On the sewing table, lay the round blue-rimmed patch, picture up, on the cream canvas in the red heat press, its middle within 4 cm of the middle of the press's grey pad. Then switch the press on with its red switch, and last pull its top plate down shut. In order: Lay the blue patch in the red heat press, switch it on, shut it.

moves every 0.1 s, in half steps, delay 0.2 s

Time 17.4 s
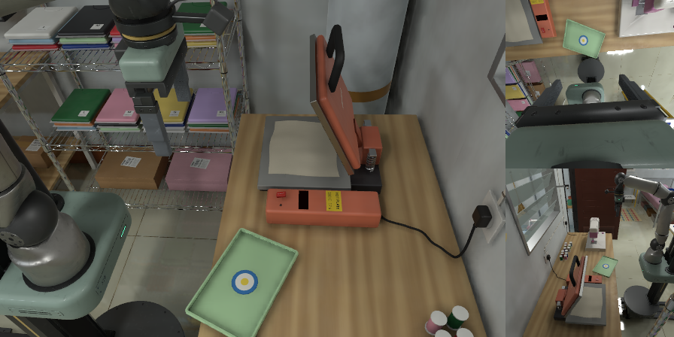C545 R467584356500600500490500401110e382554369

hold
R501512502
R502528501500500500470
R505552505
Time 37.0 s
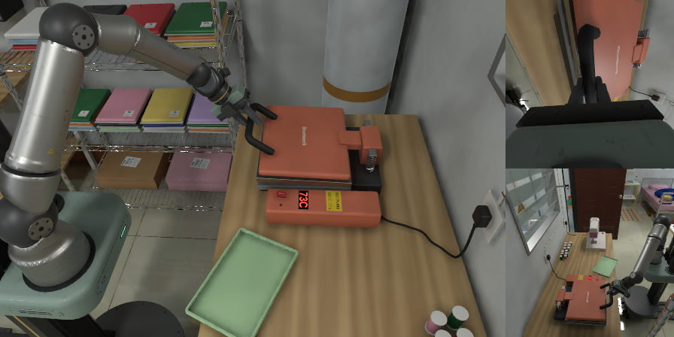C545 R490681472562578494578438492022e410576420

hold
hold
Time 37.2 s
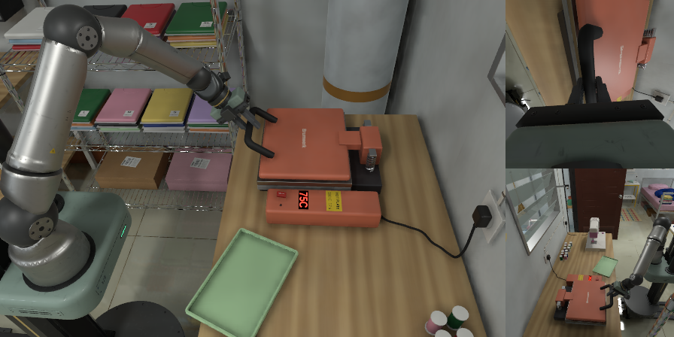C545 R490683472561579494578438492022e411577422

R500502500500500500540
R500502500500500500540
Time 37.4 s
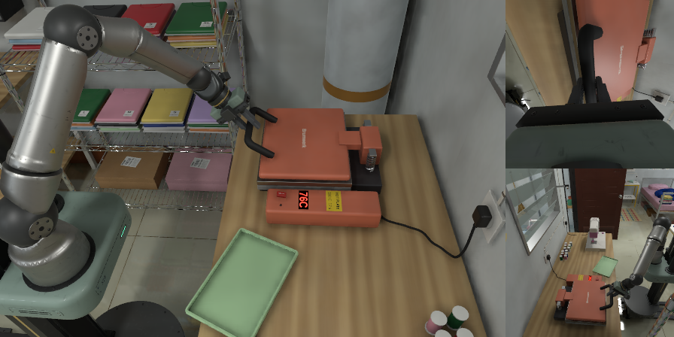C545 R490683472561579494578438492022e411577422

R500500500500500500534
hold
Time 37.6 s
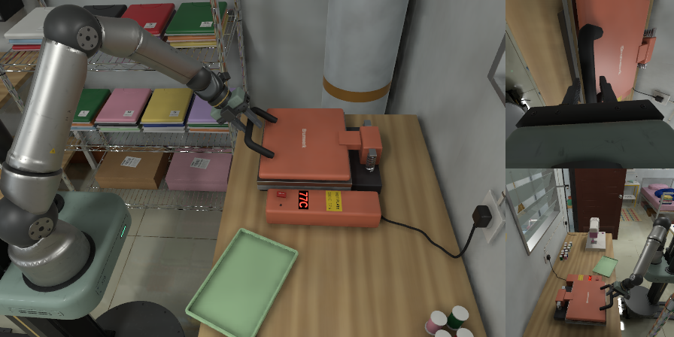C545 R490683472561579494578438492036e411577422

hold
hold
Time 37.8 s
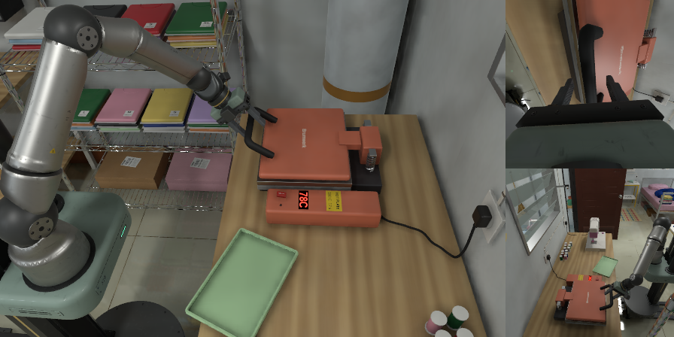C545 R490683472561579494578438492062e411577422

hold
hold
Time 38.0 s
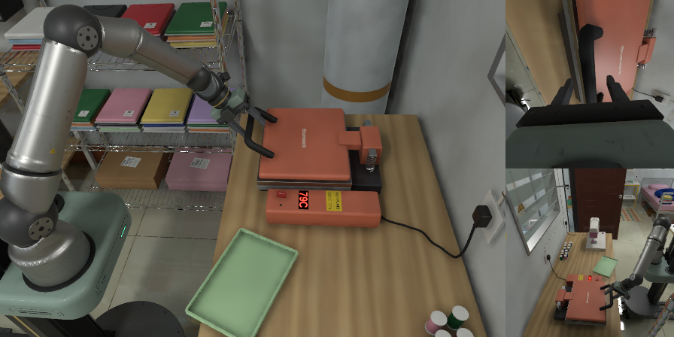C545 R490683472561579494578438492070e411577422

R498498501
R490488501
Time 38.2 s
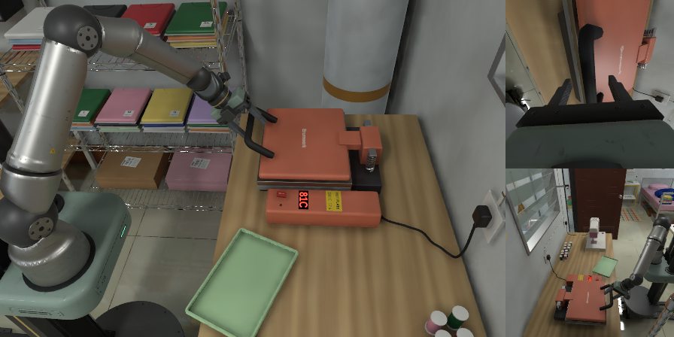C545 R490683472561579494578438492070e411577422

R480472502
R468450503
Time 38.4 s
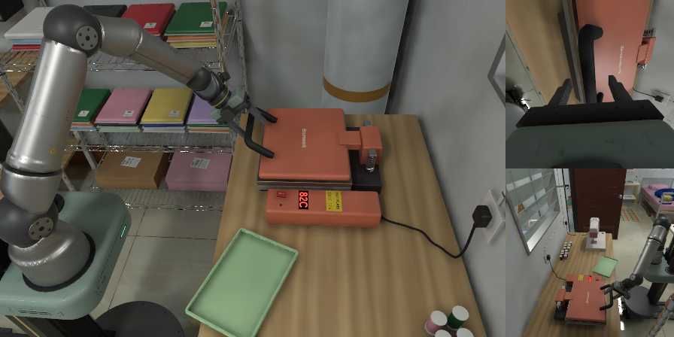C545 R490682472561579494578438492070e411577422

R460430505
R458420506
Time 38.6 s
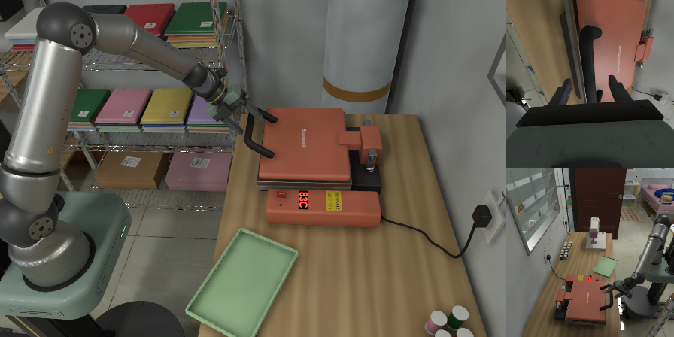C545 R487678472561579494578438492070e409575420

R464424504
R475444501
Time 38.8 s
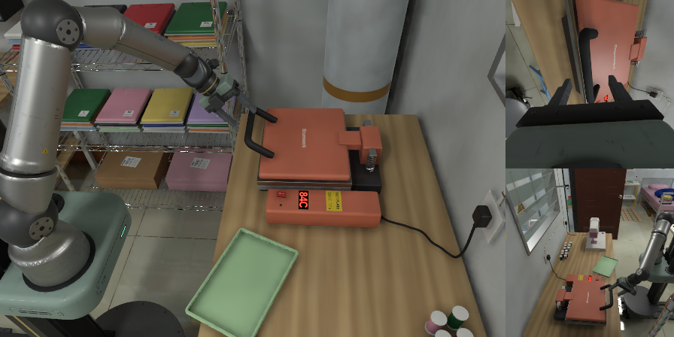C545 R482670473562579494578438492070e406572417

R485464500
R494484502
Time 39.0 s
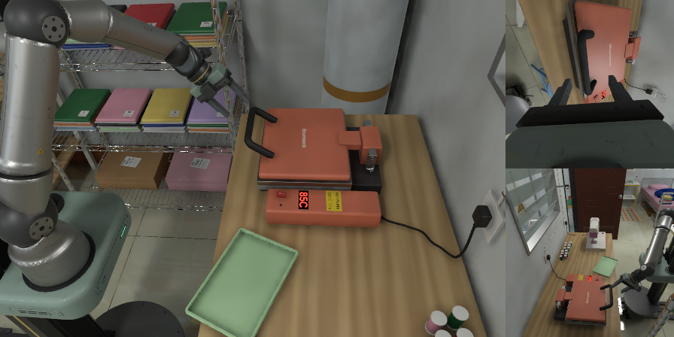C545 R478662473562579494578438492070e402568413

hold
hold
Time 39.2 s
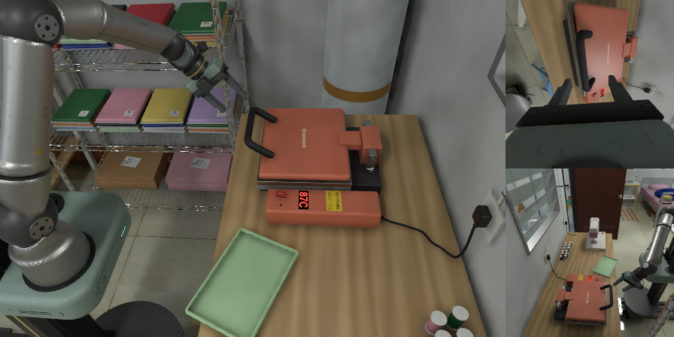C545 R477659473561579494578438492070e400566410

R500500500
hold
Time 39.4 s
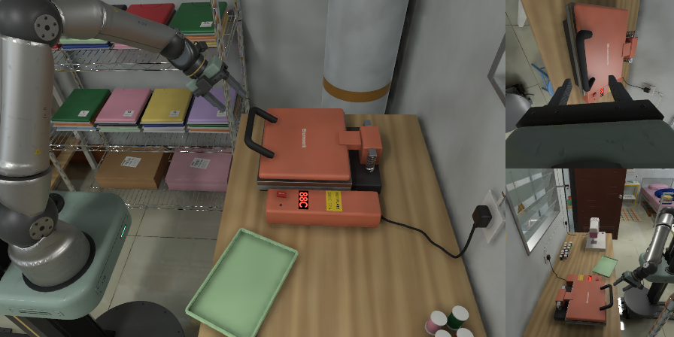C545 R477659473561579494578438492070e400566410

hold
hold
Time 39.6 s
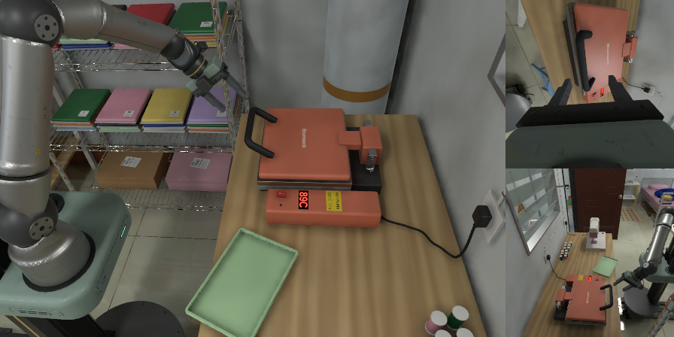C545 R477659473561579494578438492070e400566410

hold
hold
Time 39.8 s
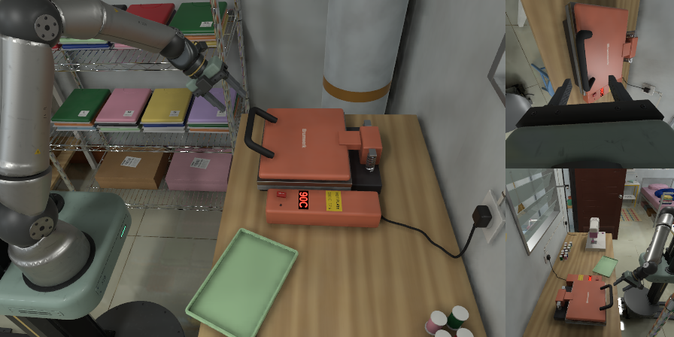C545 R477659473561579494578438492070e400566410

hold
hold
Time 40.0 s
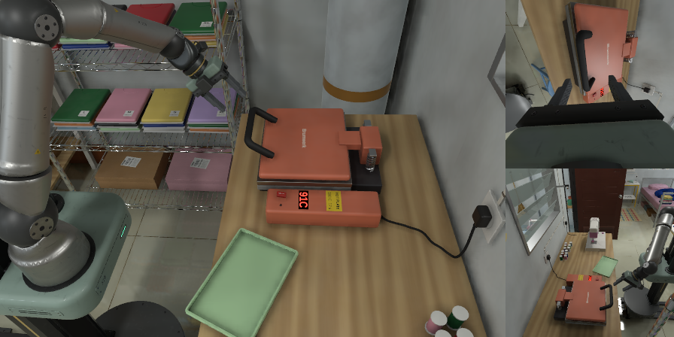C545 R477659473561579494578438492070e400566410

hold
hold
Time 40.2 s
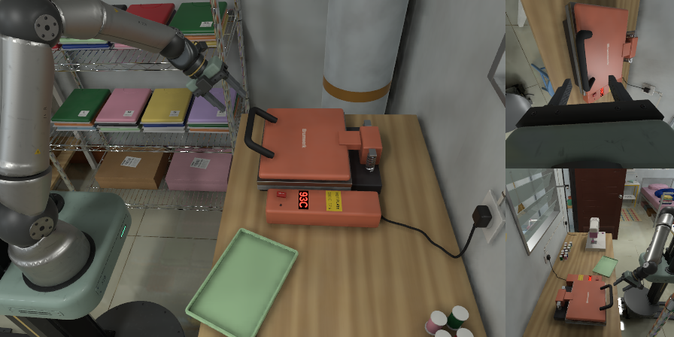C545 R477659473561579494578438492070e400566410

hold
hold
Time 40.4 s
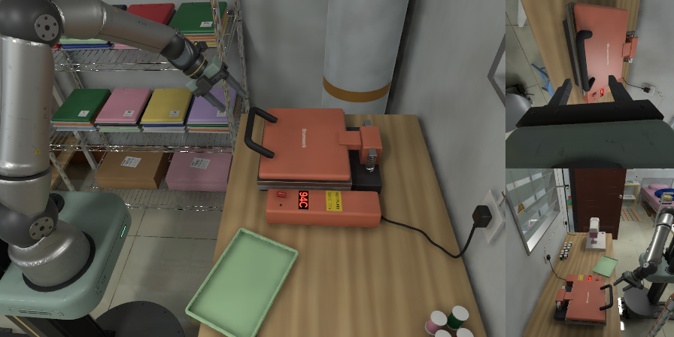C545 R477659473561579494578438492070e400566410

hold
hold
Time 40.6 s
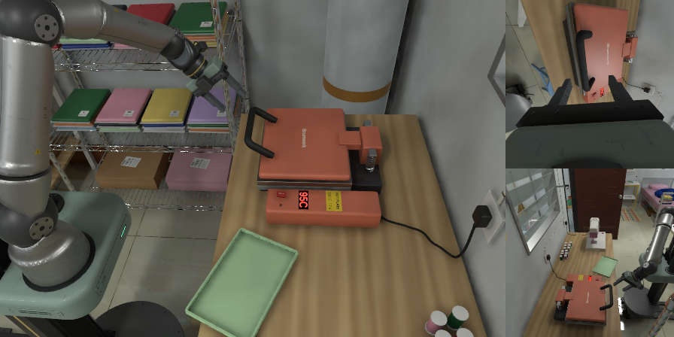C545 R477659473561579494578438492070e400566410

hold
hold
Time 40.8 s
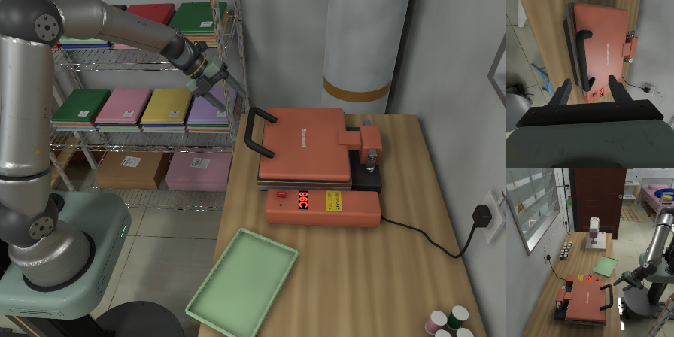C545 R477659473561579494578438492070e400566410

hold
hold
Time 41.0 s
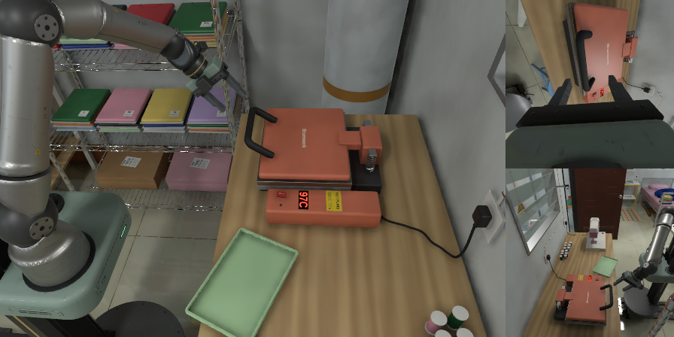C545 R477659473561579494578438492070e400566410

hold
hold
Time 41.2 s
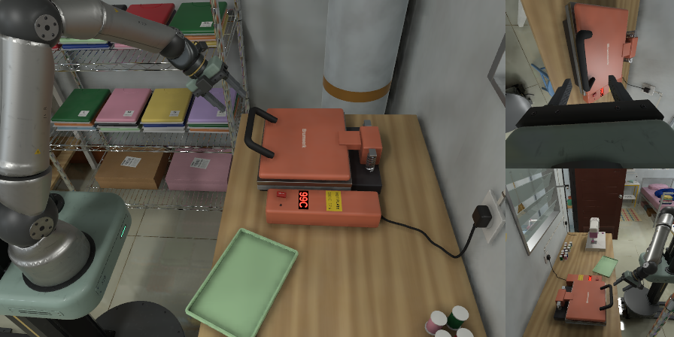C545 R477659473561579494578438492070e400566410

hold
hold
